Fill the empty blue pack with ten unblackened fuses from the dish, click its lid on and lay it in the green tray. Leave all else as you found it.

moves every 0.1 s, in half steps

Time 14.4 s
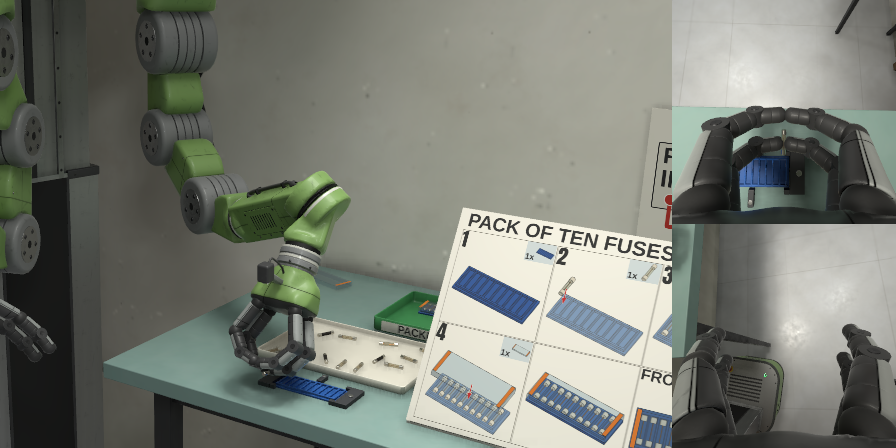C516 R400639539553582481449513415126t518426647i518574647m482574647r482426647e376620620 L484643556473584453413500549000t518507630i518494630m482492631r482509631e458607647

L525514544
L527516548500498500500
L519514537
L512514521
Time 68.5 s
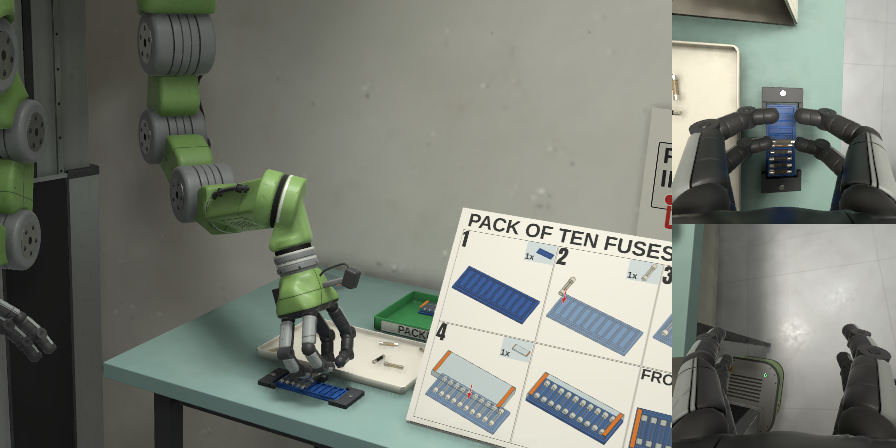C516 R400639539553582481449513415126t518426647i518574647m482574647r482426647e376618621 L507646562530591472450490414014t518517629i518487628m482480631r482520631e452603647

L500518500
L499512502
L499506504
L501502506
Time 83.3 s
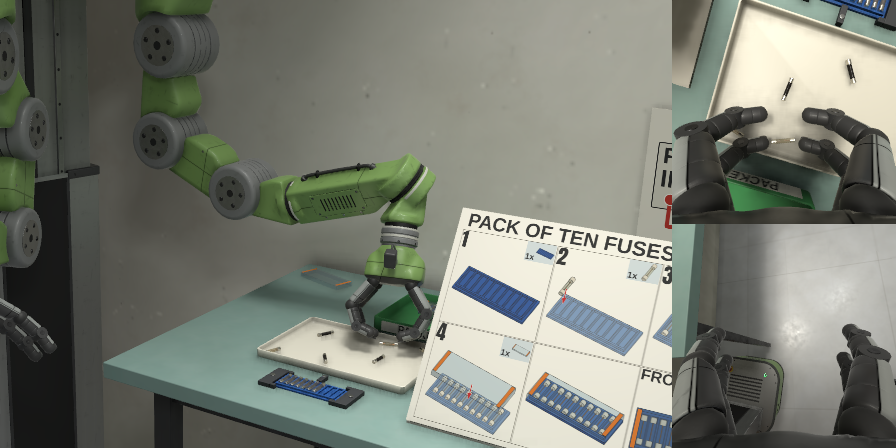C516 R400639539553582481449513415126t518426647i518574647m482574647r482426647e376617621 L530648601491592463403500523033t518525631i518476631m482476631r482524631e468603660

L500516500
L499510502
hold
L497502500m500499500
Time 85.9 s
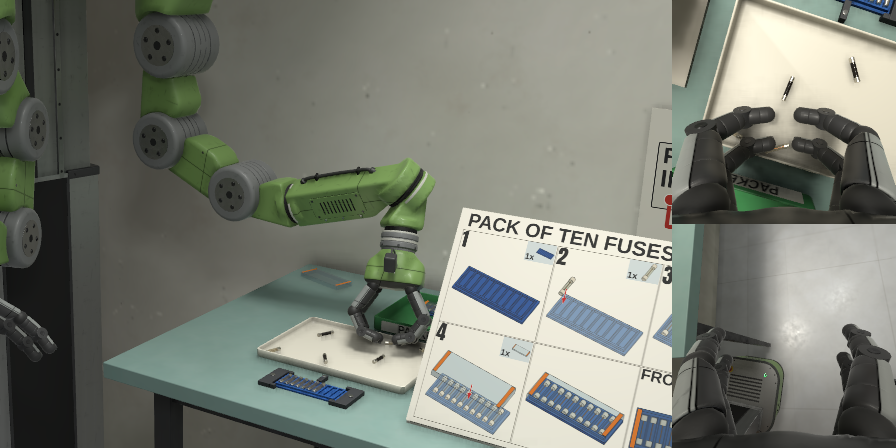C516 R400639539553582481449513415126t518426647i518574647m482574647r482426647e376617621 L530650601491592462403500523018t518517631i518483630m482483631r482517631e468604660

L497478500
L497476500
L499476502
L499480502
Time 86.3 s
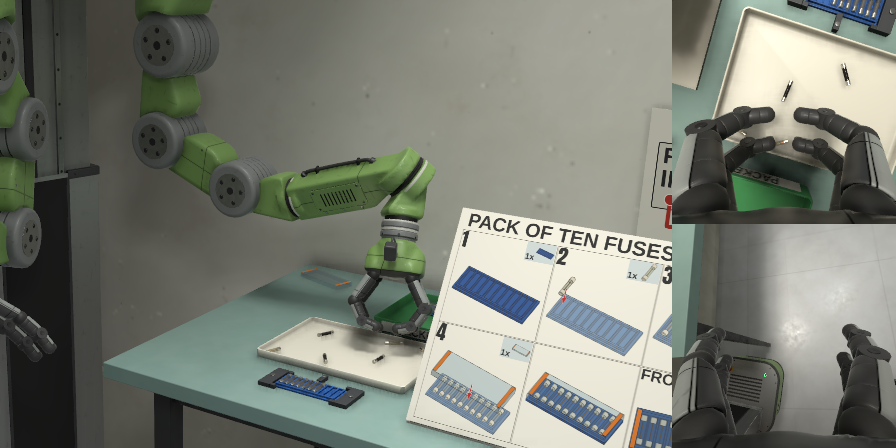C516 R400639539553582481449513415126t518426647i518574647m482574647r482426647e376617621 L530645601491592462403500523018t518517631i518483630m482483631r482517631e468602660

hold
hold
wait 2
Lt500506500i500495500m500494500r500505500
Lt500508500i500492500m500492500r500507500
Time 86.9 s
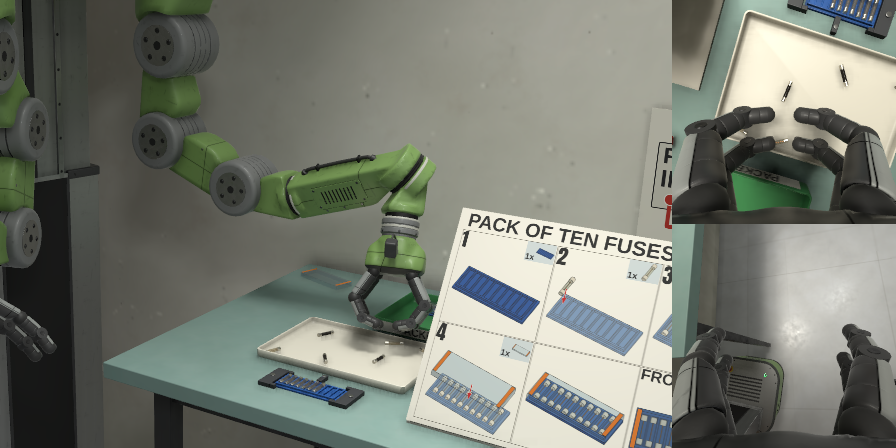C516 R400639539553582481449513415126t518426647i518574647m482574647r482426647e376617621 L530644601491592462403500523018t518517631i518483630m482483631r482517631e469602660

L500498500i500493500
hold
hold
hold
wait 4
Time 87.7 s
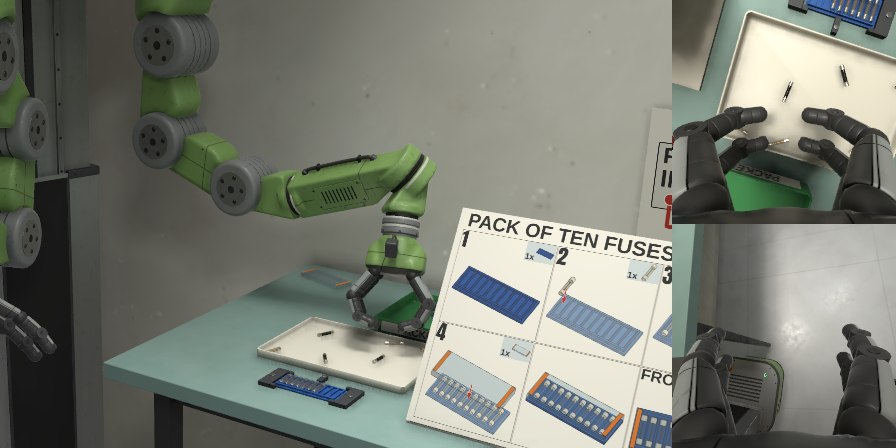C516 R400639539553582481449513415126t518426647i518574647m482574647r482426647e376617621 L530644601491592462403500523033t518525631i518475630m482475631r482524631e469601660

hold
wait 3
L502490497499492502500t500504500i500496500m500496500r500505500
L506484492498482503500t500509502i500490503m500490503r500510503
L510480487499472504500t500512508i500488510m500485511r500515511
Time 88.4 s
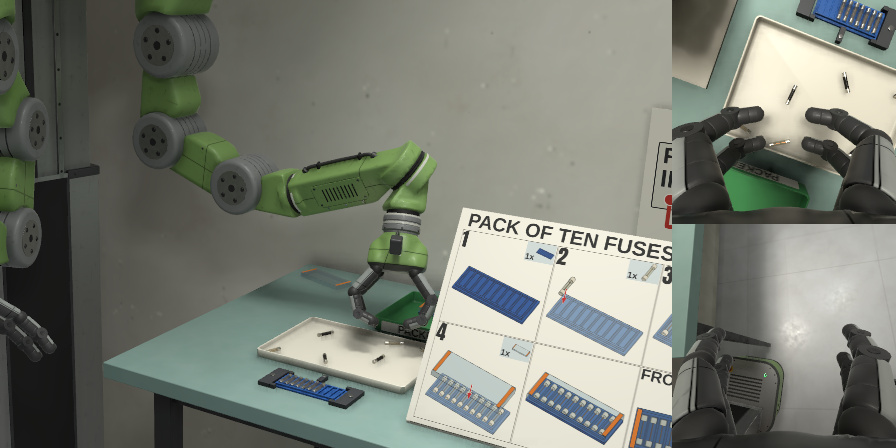C516 R400639539553582481449513415126t518426647i518574647m482574647r482426647e376617621 L531642600492592461401498515045t518531632i518470632m482470632r482530632e469601660

L512482484498466506500t500516515i500487514m500487514r500513514
L514486485498462506500t500511513
L514490485500460507500i500493507m500495506r500505506
L512492487500460507500
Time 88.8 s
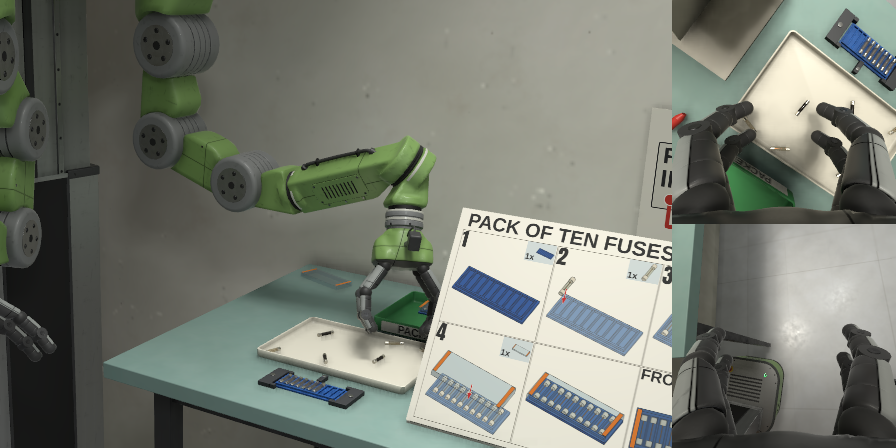C516 R400639539553582481449513415126t518426647i518574647m482574647r482426647e376617621 L534640597498591459401493488070t518543647i518457646m482457646r482543646e469599659

L512494487500460507500t500502501
L513496490500460507500t500500499
L514496488500460507500
L516496489501460508500t500499499e504498491
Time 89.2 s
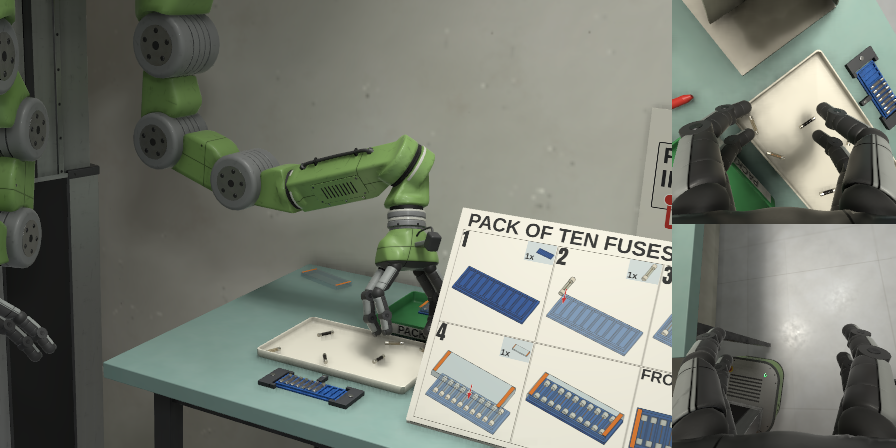C516 R400639539553582481449513415126t518426647i518574647m482574647r482426647e376617621 L537639594504591460407488464072t518544647i518456646m482456646r482544646e469598657

L514496491501460508500e507498490
L514494491501462508500e504496491
L512492491501466506500
L510492493502472504500
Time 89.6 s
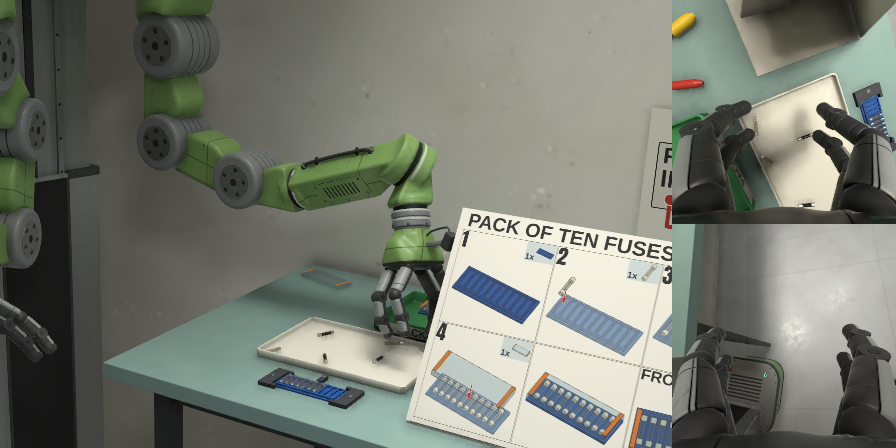C516 R400639539553582481449513415126t518426647i518574647m482574647r482426647e376618621 L541638592509592462421483441072t518544646i518456646m482456646r482544646e471597655

L508494496500480503500
L504496498499488502500
L500498500500496500500
hold
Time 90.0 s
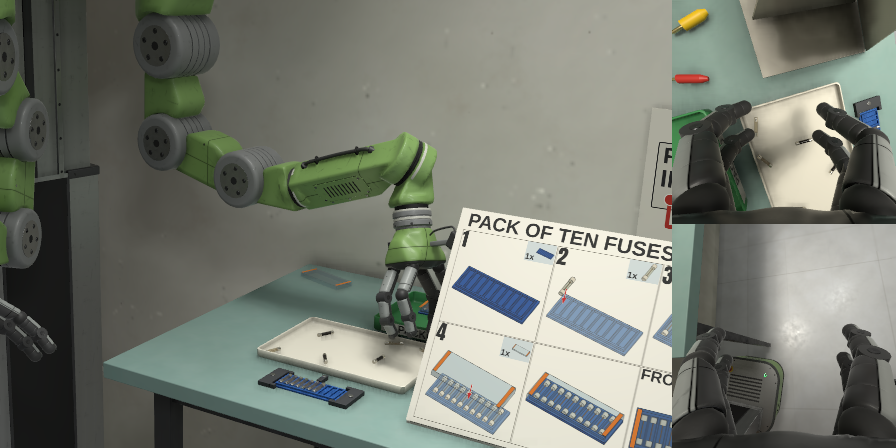C516 R400639539553582481449513415126t518426647i518574647m482574647r482426647e376618621 L542638591511593464428483433072t518544646i518456646m482456646r482544646e471597655

hold
hold
L499514502
L499528502
L499530502
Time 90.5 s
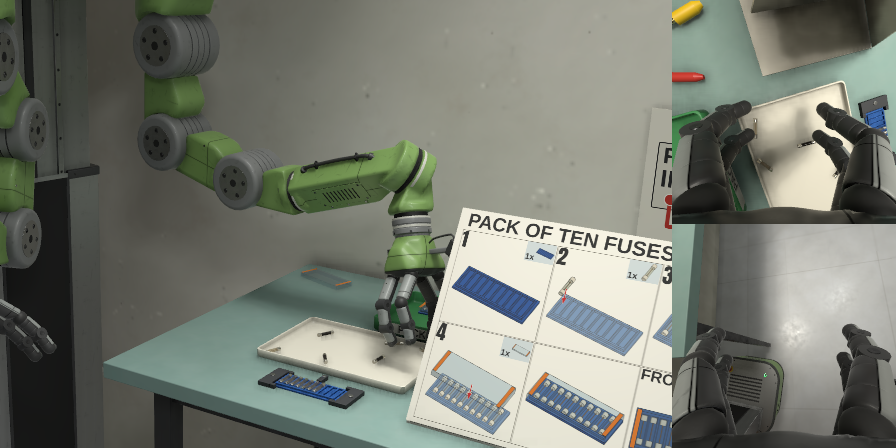C516 R400639539553582481449513415126t518426647i518574647m482574647r482426647e376618621 L542642591511593464428483433072t518544646i518456646m482456646r482544646e471598655

L500522500
L499516502
L497510500
L492506497
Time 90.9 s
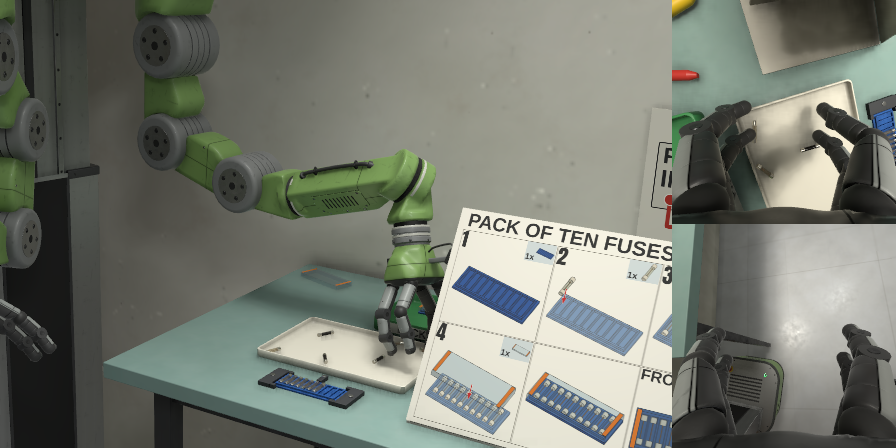C516 R400639539553582481449513415126t518426647i518574647m482574647r482426647e376618621 L542645591511593464428483433072t518544646i518456646m482458646r482544646e471599655

L490502493
L487502490m500498500
L486502489m500500501
L486502489
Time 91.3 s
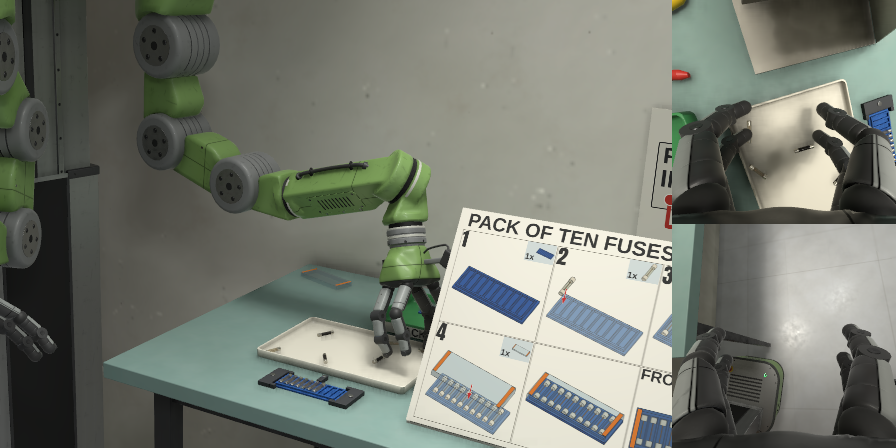C516 R400639539553582481449513415126t518426647i518574647m482574647r482426647e376618621 L540644590512593464428483433072t518544646i518456646m482453646r482544646e470599654

L484504488m500503501
L484504488m500505501
L484504488m500508501
L482506487m500512501
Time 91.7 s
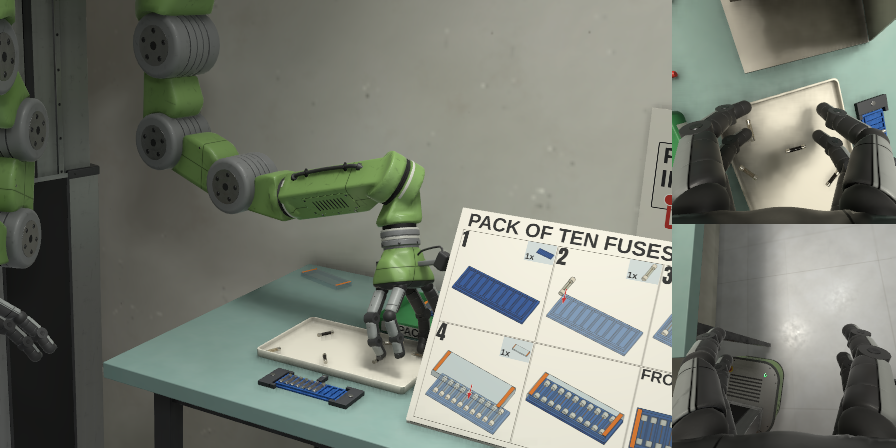C516 R400639539553582481449513415126t518426647i518574647m482574647r482426647e376618621 L537645587512593464428484433072t518544646i518456646m482454647r482544646e468599654

L486500489m500508500
L491494496m500507500
L499484502
L505470506m500499500
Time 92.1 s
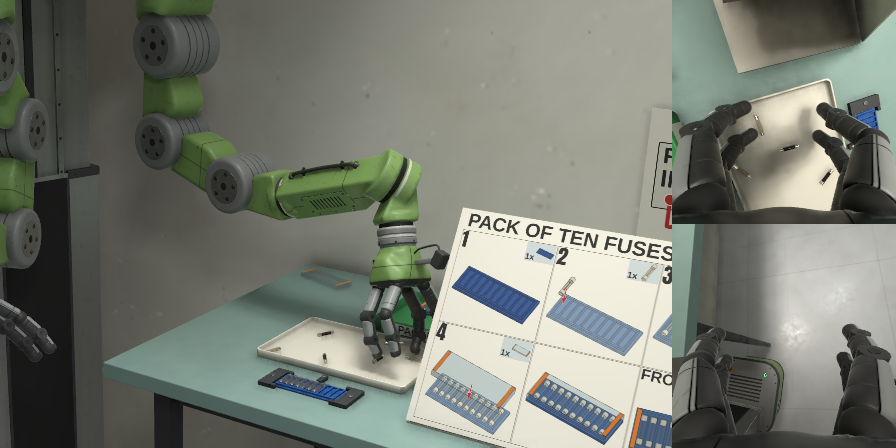C516 R400639539553582481449513415126t518426647i518574647m482574647r482426647e376618621 L536643586511593464428483433072t518544646i518456646m482460647r482544646e468599654

L508462509m500496499
L507458508
L504464505m500497500
L500476503
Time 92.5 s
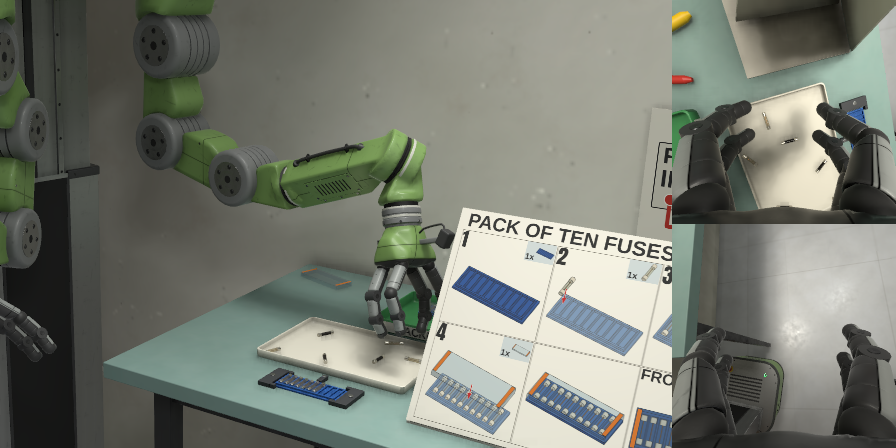C516 R400639539553582481449513415126t518426647i518574647m482574647r482426647e376618621 L538636587511592464428483433072t518544646i518456646m482456646r482544646e469596653

hold
L499496502
hold
L500500500t500497496i500503496m500503496r500497496
L504508501502500494500t500493491i500509489m500508489r500491489
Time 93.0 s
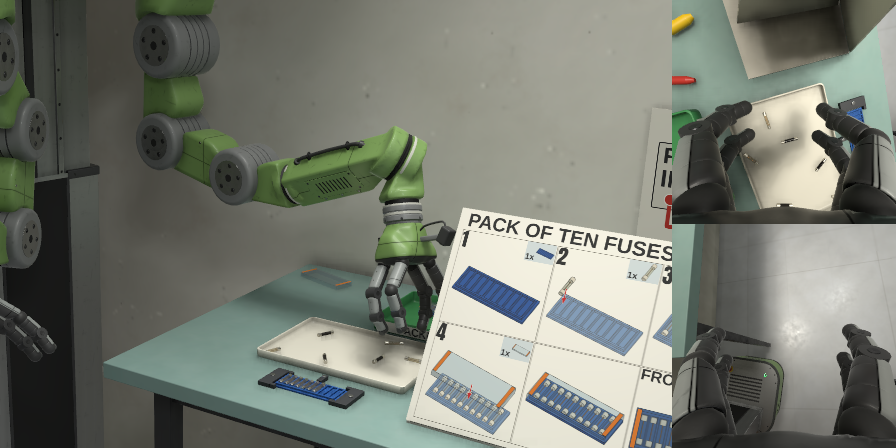C516 R400639539553582481449513415126t518426647i518574647m482574647r482426647e376618621 L538635587511593464428483433070t518543646i518456646m482457646r482543646e469595653

L512518501504500488500t500489487i500512485m500512485r500488485
L519528502506500482500t500489488i500511488m500511488r500489488
L522532501507500480500t500492493i500510494m500510494r500490494
L520530503507500480500i500510498m500510498r500490498
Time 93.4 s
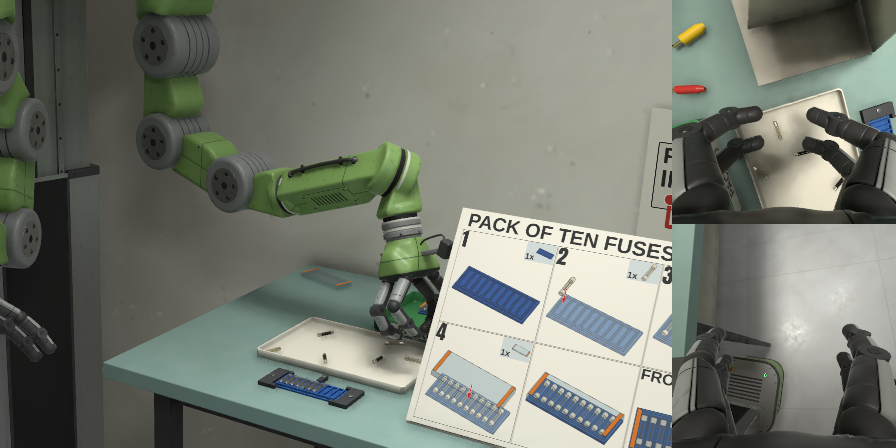C516 R400639539553582481449513415126t518426647i518574647m482574647r482426647e376618621 L542641587522592468426494433041t518529631i518472631m482472631r482528631e468599653

L515524504506498485500t500498499i500511499m500510499r500488499
L508514503t500496499i500512499m500512499r500488499
L502504501501500496500t500494500i500505500m500506500r500495500
Lt500493500i500505500m500505500r500496500
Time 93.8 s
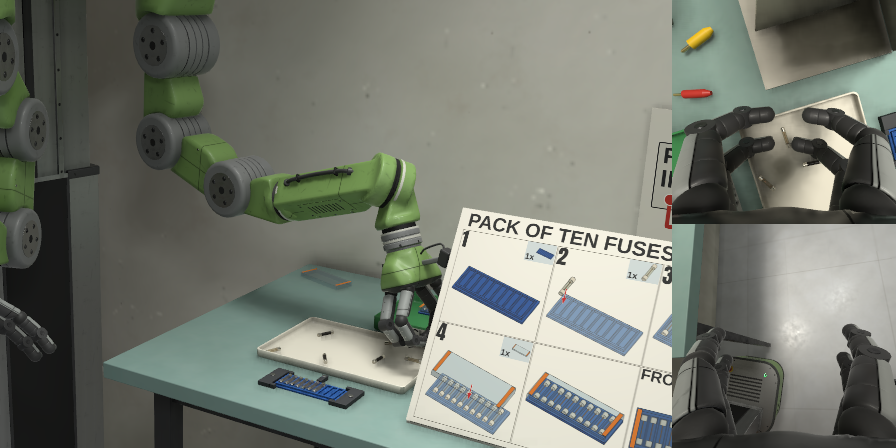C516 R400639539553582481449513415126t518426647i518574647m482574647r482426647e376618621 L544644588527592470426500432025t518524631i518483631m482483631r482516630e467601653

Lt500489500i500503500m500503500
Lt500499499i500504499m500504498r500497499
Lt500500499i500501500m500502500r500499500
Lt500497500
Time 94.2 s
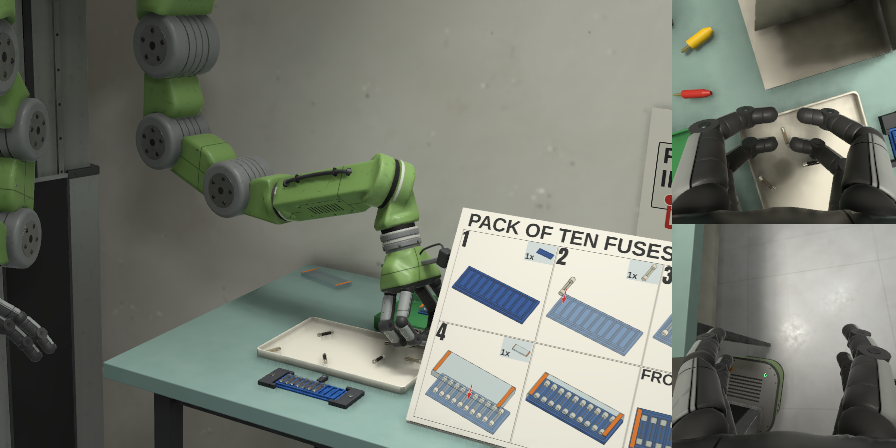C516 R400639539553582481449513415126t518426647i518574647m482574647r482426647e376618621 L544644588528591470426500432018t518520630i518486630m482486630r482514630e467601653

Lt500497499i500502499m500502499r500498499
L499500502t500497500i500500501m500499500r500500501
L499512502t500499500i500502500m500502500r500498500
L497524500t500497499i500504498m500504498r500496498
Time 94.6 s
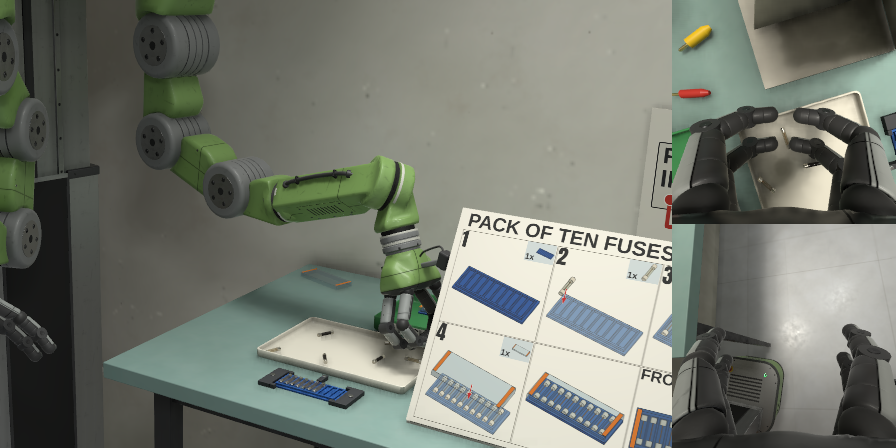C516 R400639539553582481449513415126t518426647i518574647m482574647r482426647e376618621 L544646588528591470426500432013t518516630i518487631m482487630r482513630e467601653

L497528500t500498500i500499500m500499500r500501500
L498524499t500499501
L499518502
L499512502m500499501r500501501
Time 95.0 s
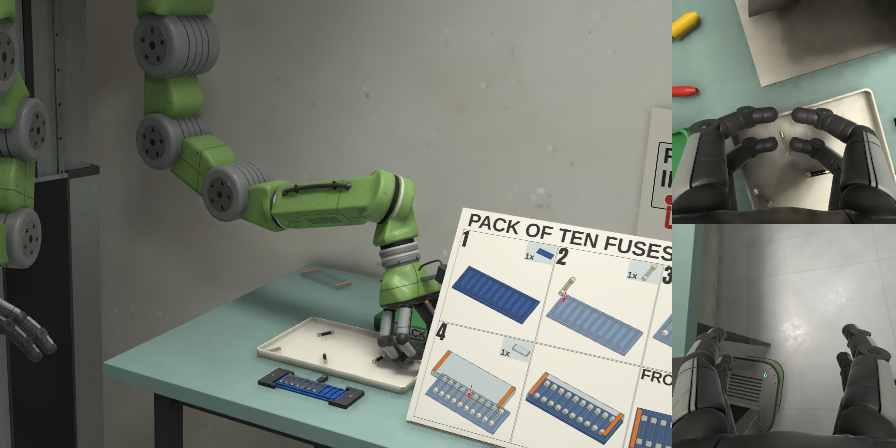C516 R400639539553582481449513415126t518426647i518574647m482574647r482426647e376618621 L544650588527591470426500432013t518515631i518486630m482486630r482514630e466603653

hold
L499502502
Lt500497500i500503500m500502501r500498501
Lt500494500i500505500m500505500r500495500
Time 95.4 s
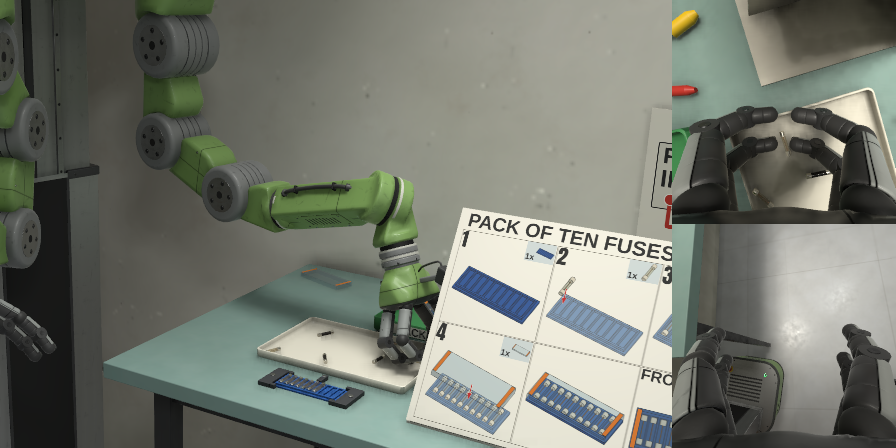C516 R400639539553582481449513415126t518426647i518574647m482574647r482426647e376618621 L544650588528591470426500432012t518514631i518486631m482486630r482514630e466603653

hold
Lt500496500i500505500m500505500r500495500
Lt500496500i500505500m500505501r500495501
Li500505500m500504501
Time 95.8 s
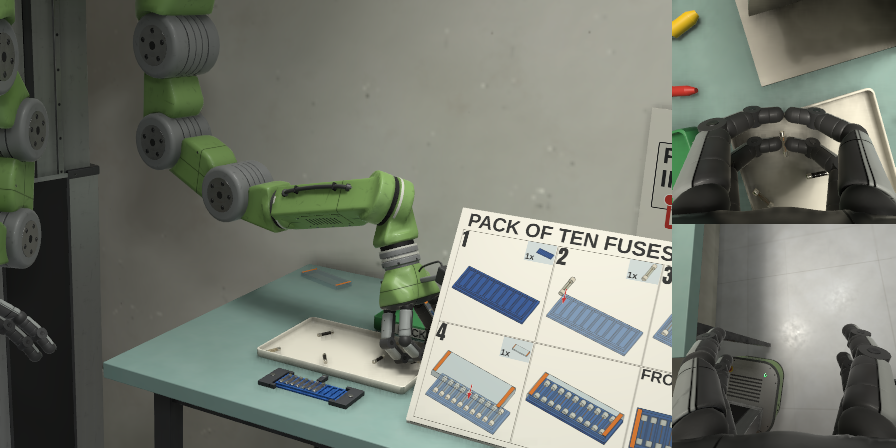C516 R400639539553582481449513415126t518426647i518574647m482574647r482426647e376618621 L544650588528591470426500432000t518508631i518492631m482491630r482509630e466603653

Lt500496500i500504500m500499500r500500501
L497496500t500500498i500502498m500503498r500497498
L499488502t500500498i500502498
L499478502
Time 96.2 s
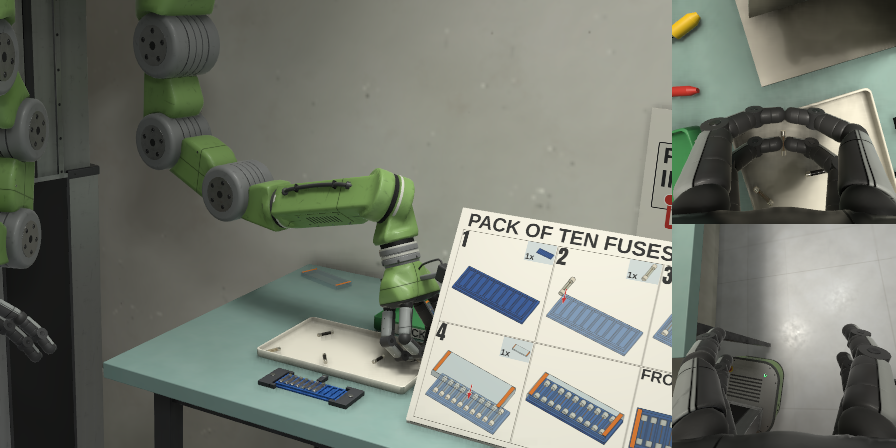C516 R400639539553582481449513415126t518426647i518574647m482574647r482426647e376618621 L544649588527592470426500432000t518507630i518494630m482491630r482508631e466602653

L499474502t500498499i500503498m500504498r500496498
L499474502i500503499
L499476502e505498496
L500484500e504500498
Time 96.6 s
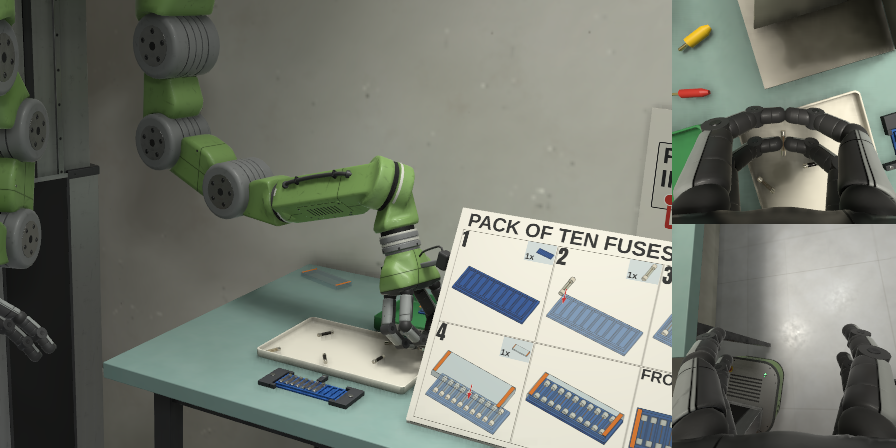C516 R400639539553582481449513415126t518426647i518574647m482574647r482426647e376618621 L544644588528591470426500432000t518507630i518494630m482491630r482508631e467601653

Le504500498
hold
hold
hold
L484490495499510502500
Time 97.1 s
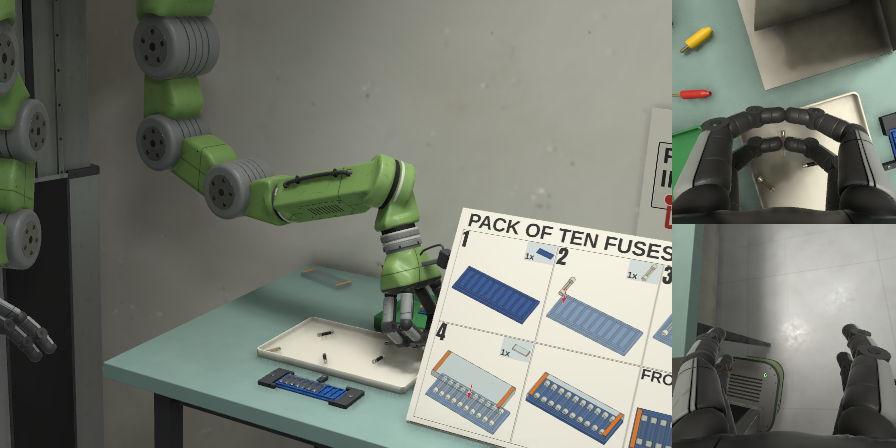C516 R400639539553582481449513415126t518426647i518574647m482574647r482426647e376618621 L544644588528591470426500432000t518507630i518494630m482491630r482508631e467601653

L471484488497518500500
L460478477497528500500
L452480471497534500500
L448480466496538502500
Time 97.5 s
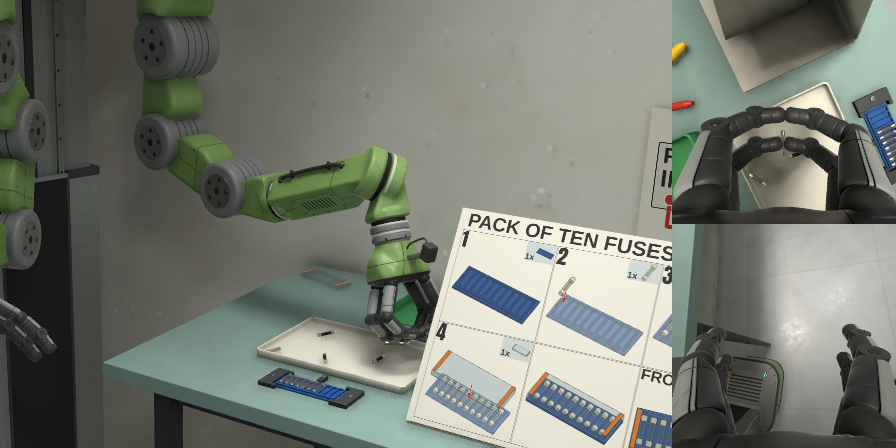C516 R400639539553582481449513415126t518426647i518574647m482574647r482426647e376618621 L537640583522591464415499447000t518507630i518494630m482491630r482508631e465601653

L448486463496540502500
L450488460496542502500
L450490457494542501500
L450494457494540501500
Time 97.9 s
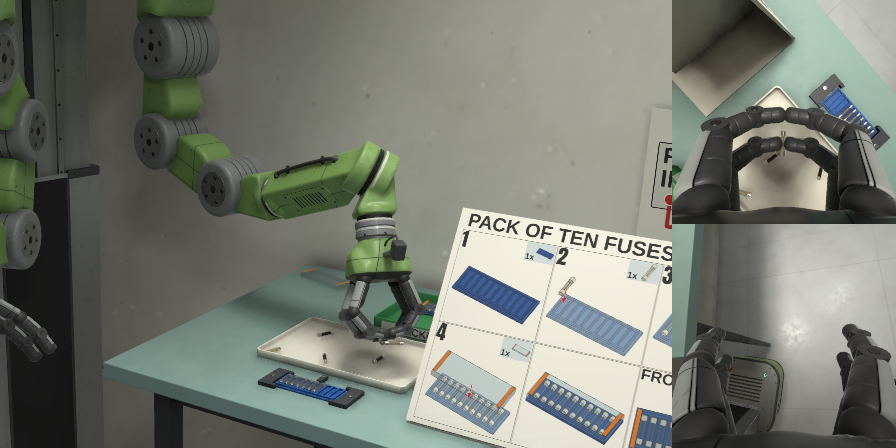C516 R400639539553582481449513415126t518426647i518574647m482574647r482426647e376618621 L527638576511590458405498470000t518507630i518494630m482491630r482508631e464600652

L451496458494540501500
L453496457494540501500
L453500457494540501500
L453504457493540500500
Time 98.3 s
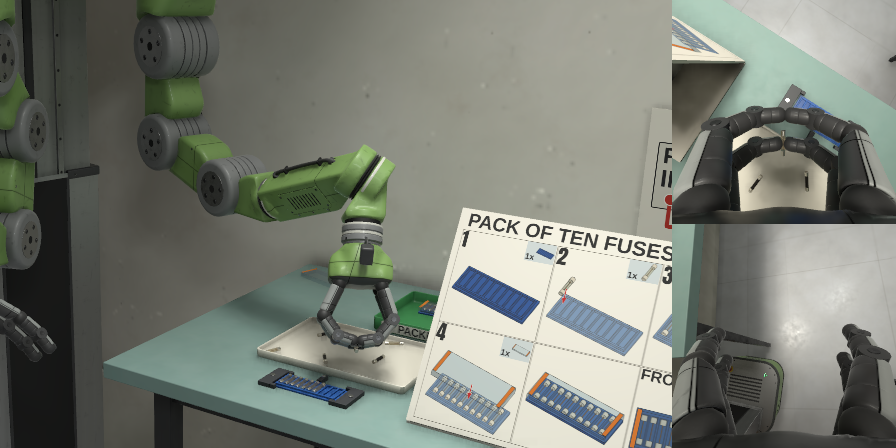C516 R400639539553582481449513415126t518426647i518574647m482574647r482426647e376618621 L516638565497588453400497502000t518507630i518494630m482491630r482508631e465599648

L454504455493540500500
L455506456492540501500t500499499
L455510456492540501500
L457516460492538501500
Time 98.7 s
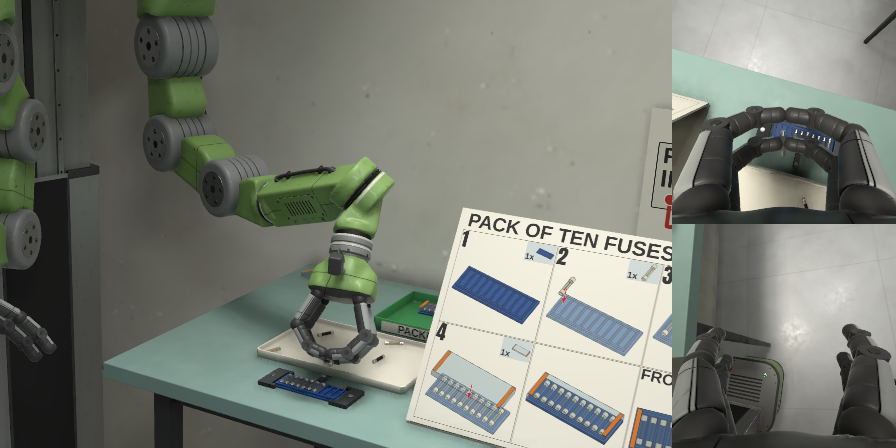C516 R400639539553582481449513415126t518426647i518574647m482574647r482426647e376618621 L506639556483586452405498530000t518507630i518494630m482491630r482508631e466598643

L461516463490534500500
L467516470492528501500
L474514478494522501500
L486506489
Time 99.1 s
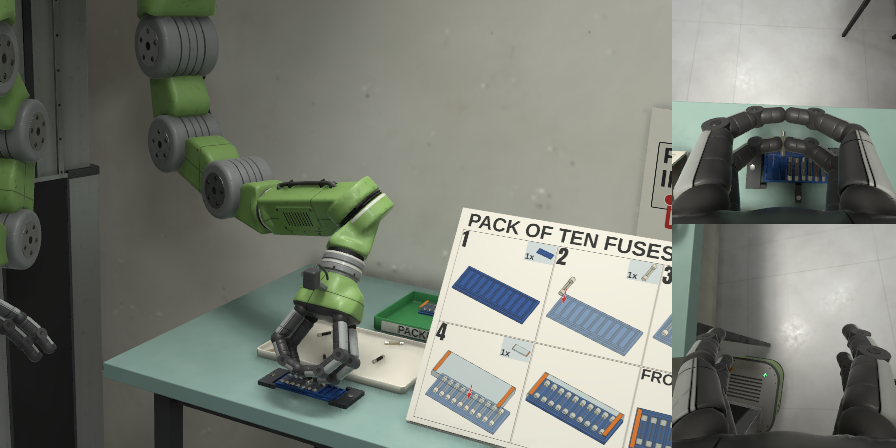C516 R400639539553582481449513415126t518426647i518574647m482574647r482426647e376618621 L499643549472583452413499550000t518507630i518494630m482491630r482508631e468598639

L494502498
L499500502498500499500
hold
hold
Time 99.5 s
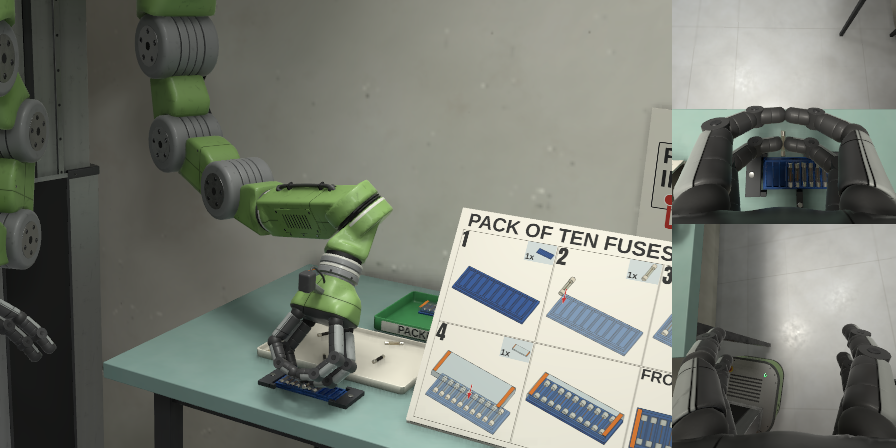C516 R400639539553582481449513415126t518426647i518574647m482574647r482426647e376618621 L498643549472583452414500551000t518507630i518494630m482491630r482508631e467598638

hold
hold
L512506524
Re500498500 L522512544500502500500e506516522
L524514548
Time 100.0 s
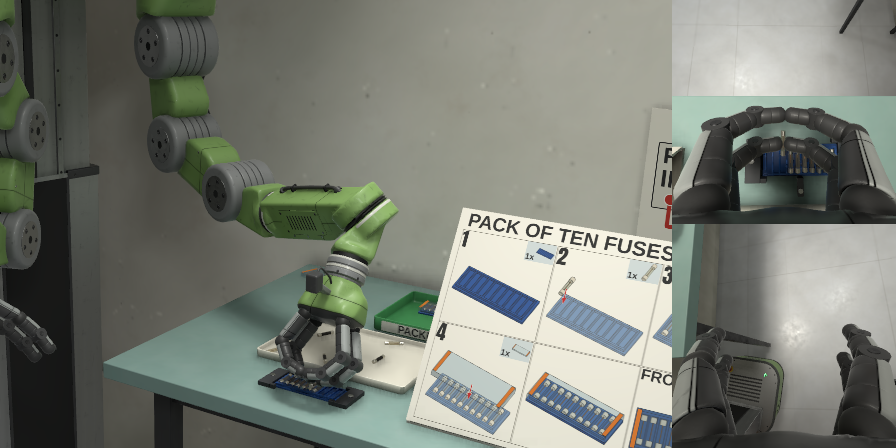C516 R400639539553582481449514415126t518426647i518574647m482574647r482426647e376618621 L500645553472583452414500551000t518507630i518494630m482491630r482508631e468600641

L519510537
L510512523
L504512508500502500500
L499512502
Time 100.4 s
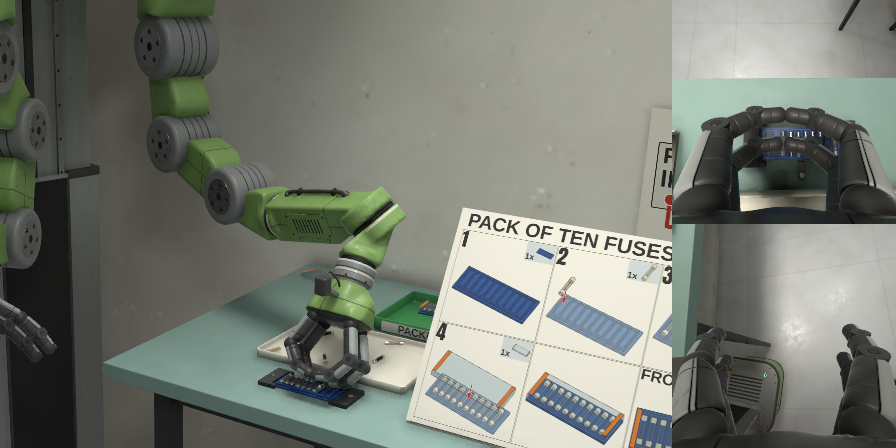C516 R400639539553582481449513415126t518426647i518574647m482574647r482426647e376618621 L503648558471583452415500552000t518507630i518494630m482491630r482508631e468601643

L499506502
L501502506
L503502510
L503502510
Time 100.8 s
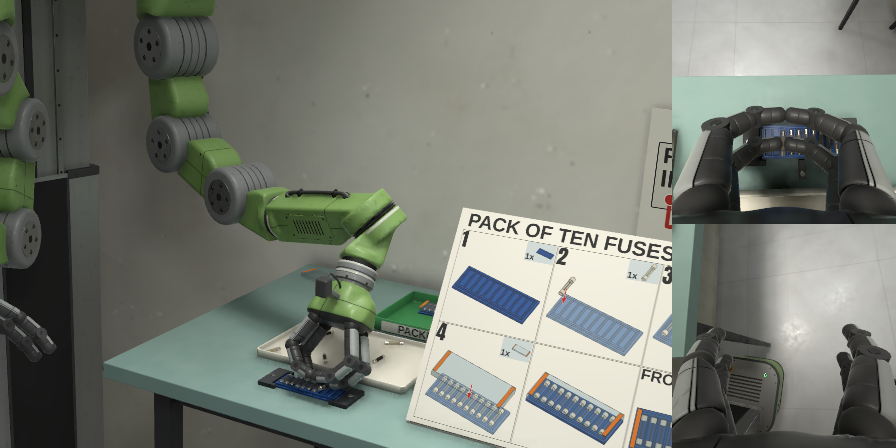C516 R400639539553582481449513415126t518426647i518574647m482574647r482426647e376618621 L504648559471583452415500552000t518507630i518494630m482491631r482508630e468602644

L502502507i500502498
Lt500501500i500499499m500502499r500499499
Lt500505500i500494500m500498499r500503500
Lt500507501i500491501m500495500r500506501
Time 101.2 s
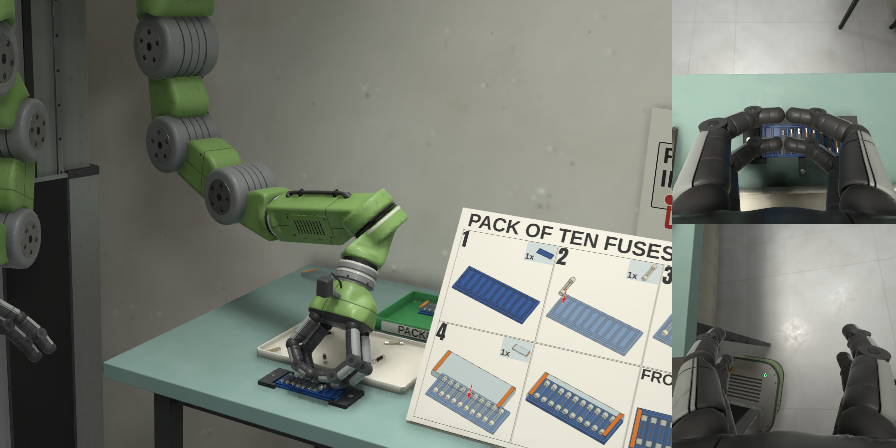C516 R400639539553582481449513415126t518426647i518574647m482574647r482426647e376618621 L504649559471583453415500552002t518510630i518492630m482491630r482508629e468602644

Lm500494500r500507501
L499500502t500503500r500507501
Lm500498500r500507502
hold
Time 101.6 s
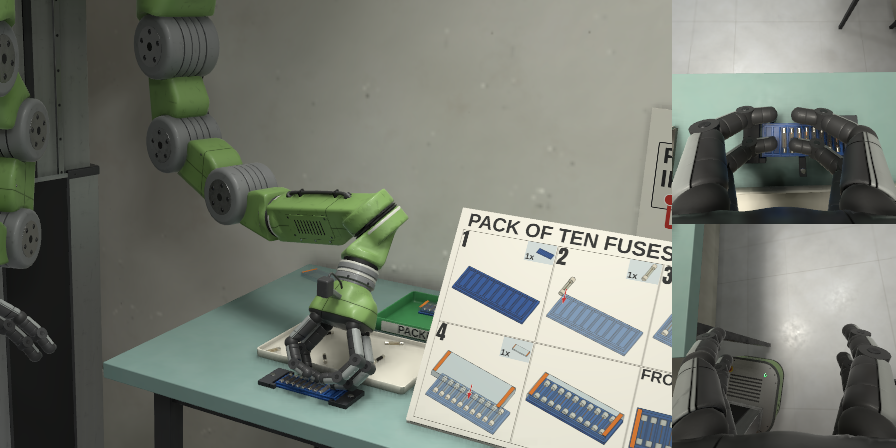C516 R400639539553582481449513415126t518426647i518574647m482574647r482426647e376618621 L504649559471583453415500552013t518514630i518485631m482485630r482514629e469602644

hold
Lr500504502
hold
Lr500503502
Lr500502503
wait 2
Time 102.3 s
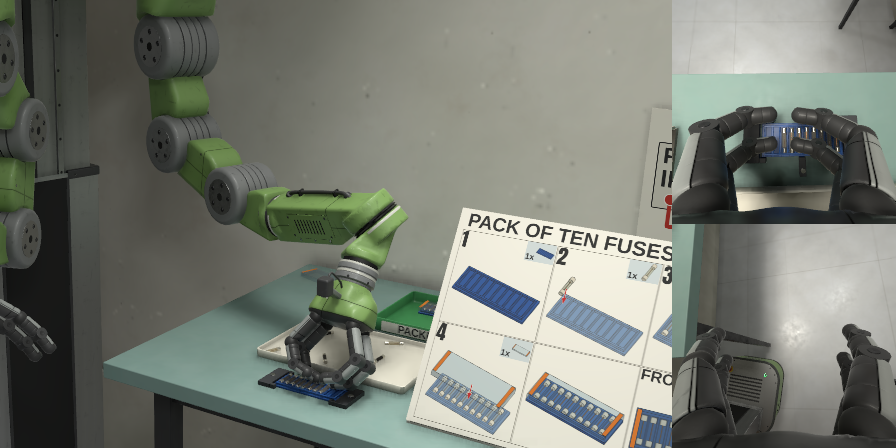C516 R400639539553582481449513415126t518426647i518574647m482574647r482426647e376618621 L504648559471583453415500552013t518515630i518485631m482486630r482515630e469601644

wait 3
Lr500501502
hold
L497496500
L497488500
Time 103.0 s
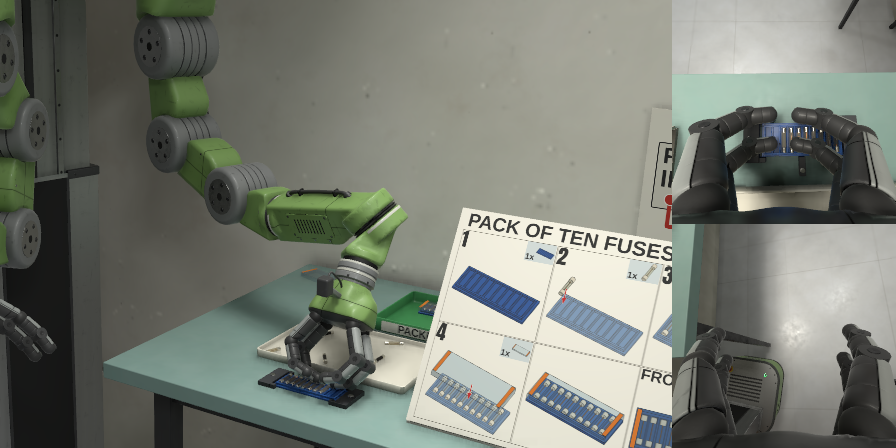C516 R400639539553582481449513415126t518426647i518574647m482574647r482426647e376618621 L504648559471583453415500552013t518515630i518485631m482486630r482515631e468601644

L504476508500506497500t500506500i500494500m500494500r500508502
L512464524500516493500t500512502i500489500m500489500r500511499
L518458539501526488500t500516500i500484499m500484500r500515498
L524458548500532487500t500516505i500482507m500482507r500516505
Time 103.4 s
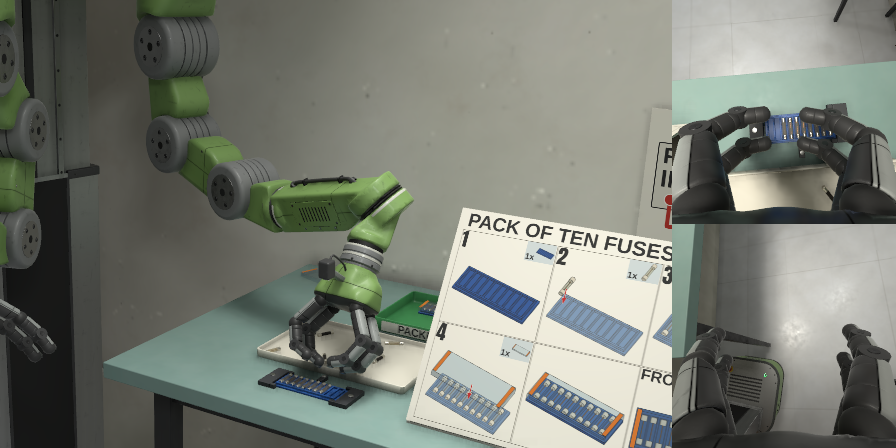C516 R400639539553582481449513415126t518426647i518574647m482574647r482426647e376618621 L506642563470585456420504560033t518525632i518476631m482476631r482525632e470599644

L529460552499536484500t500515511i500481515m500482514r500518514
L531466556501538486500t500514514i500486514m500485514r500514514
L531472556500540487500t500509510i500492509m500492509
L531476556500540487500t500504505m500497504r500502503
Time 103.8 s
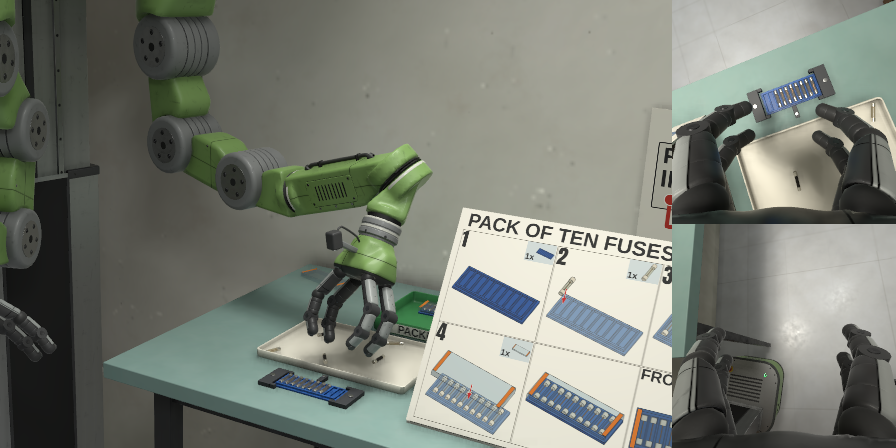C516 R400639539553582481449513415126t518426647i518574647m482574647r482426647e376618621 L511636573469587462437511577069t518542644i518457645m482457644r482543645e474595646

L532482557500538487500t500502502
L531488559500538487500t500500501
L531496559500538490500t500500499
L534502558500538490500
